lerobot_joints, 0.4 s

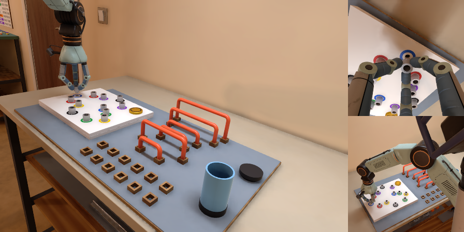R joints -33 37 81 -6 55 35, 476 314 70, 1 0 -100, 100 1 1, 16, tips 0 -15 145, 15 8 146, -14 8 145. Torso joints 256. Base. Camera 51 -501 362, 72 57 -40, 65 -75 9
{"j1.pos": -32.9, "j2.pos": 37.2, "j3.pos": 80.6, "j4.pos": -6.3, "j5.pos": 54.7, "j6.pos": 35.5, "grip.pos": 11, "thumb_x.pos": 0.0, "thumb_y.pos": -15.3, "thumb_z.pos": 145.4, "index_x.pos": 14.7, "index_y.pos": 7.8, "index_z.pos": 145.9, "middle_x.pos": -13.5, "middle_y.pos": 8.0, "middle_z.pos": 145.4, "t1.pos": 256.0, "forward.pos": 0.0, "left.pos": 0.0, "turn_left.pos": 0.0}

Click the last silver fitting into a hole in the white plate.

{"j1.pos": -32.9, "j2.pos": 38.4, "j3.pos": 80.4, "j4.pos": -6.4, "j5.pos": 53.6, "j6.pos": 35.6, "grip.pos": 0, "thumb_x.pos": 0.0, "thumb_y.pos": -11.9, "thumb_z.pos": 144.0, "index_x.pos": 7.4, "index_y.pos": 4.7, "index_z.pos": 142.7, "middle_x.pos": -6.5, "middle_y.pos": 5.7, "middle_z.pos": 142.3, "t1.pos": 256.0, "forward.pos": 0.0, "left.pos": -0.1, "turn_left.pos": 0.0}
